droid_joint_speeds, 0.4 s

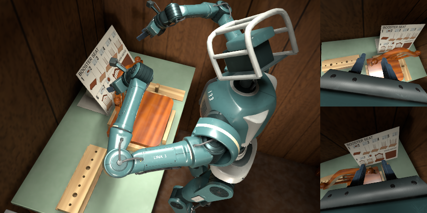R joints 99 50 -76 112 -111 85 57, 536 -193 443, 65 5 -76, 7 -100 0, 46. L joints 95 45 -68 122 -109 91 61, 478 135 444, 63 -14 -76, -21 -98 0, 46. Torso joints 454. Base. Camera 35 763 1302, 22 -57 -79, -89 -44 7

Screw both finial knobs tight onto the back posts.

done
